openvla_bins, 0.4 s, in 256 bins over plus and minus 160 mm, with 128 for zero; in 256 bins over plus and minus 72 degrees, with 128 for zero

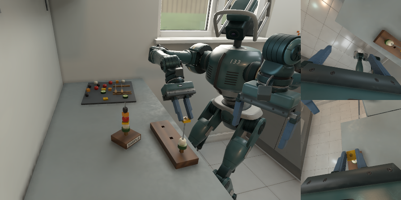R 120 57 661, 22 93 -31, -94 12 -30, 27. L 277 81 498, -3 91 42, -59 -35 72, 110. Base. Camera 508, 3 -91 -42

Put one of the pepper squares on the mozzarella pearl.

126 173 149 128 128 128 57 128 128 128 128 128 128 255 128 128 128
